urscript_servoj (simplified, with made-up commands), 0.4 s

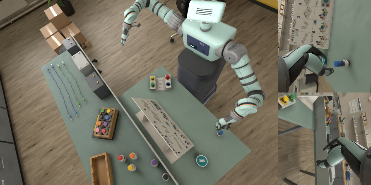R joints 142 117 -109 120 -114 79 152, 458 -420 261, 20 -37 -91, 88 48 0, 25, tips 12 13 104, 13 65 105, 5 37 62. L joints 19 54 31 115 96 -112 2, 471 464 114, 25 34 -91, -81 59 0, 25, tips 13 -13 104, 13 -66 105, 5 -37 62. Torso joints 190. Base. Camera 845 406 1092, -18 -45 -88, -72 67 -19
right: servoj([2.4725, 2.0466, -1.8938, 2.0880, -1.9911, 1.3778, 2.6602])
right: rq_move(176)
right: set_thumb([0.012, 0.013, 0.104])
right: set_index([0.013, 0.065, 0.105])
right: set_middle([0.005, 0.037, 0.062])
left: servoj([0.3233, 0.9366, 0.5363, 2.0129, 1.6826, -1.9480, 0.0304])
left: rq_move(175)
left: set_thumb([0.013, -0.013, 0.104])
left: set_index([0.013, -0.066, 0.105])
left: set_middle([0.005, -0.037, 0.062])
set_torso([0.190])
set_base([0.000, 0.000, 0.0000])

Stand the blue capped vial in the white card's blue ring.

right: rq_move(175)
right: set_middle([0.005, 0.037, 0.061])
left: servoj([0.2982, 0.8357, 0.5301, 1.9829, 1.5746, -1.8896, -0.0895])
left: rq_move(197)
left: set_thumb([0.013, -0.019, 0.104])
left: set_index([0.013, -0.060, 0.105])
set_base([0.000, 0.000, -0.0002])
